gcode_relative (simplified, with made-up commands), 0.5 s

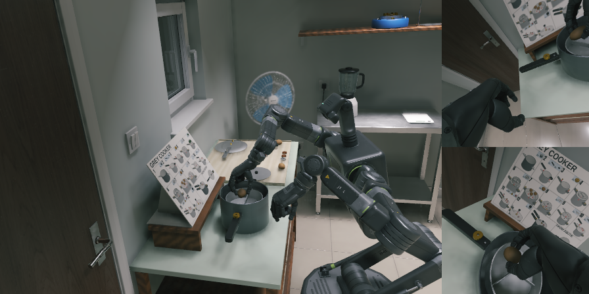R 549 112 174, 2 17 -98, 99 -11 0, 32, tips 15 23 124, 24 69 125, 7 70 125, -10 43 56, -22 42 51. L 419 364 203, 0 0 -100, -100 -9 0, 19, tips 15 -23 125, 15 -70 125, 6 -43 75, -10 -40 66, -22 -39 60. Base. Camera 604 1409 911, 1 -93 -38, -100 2 -7

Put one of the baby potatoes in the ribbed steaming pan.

T1 G91 G1 X0.1 Y-0.3 Z-53.5 A0.0 B0.0 C0.0 S17.4
T2 G91 G1 X0.0 Y0.0 Z0.0 A0.0 B0.0 C0.0 S18.8
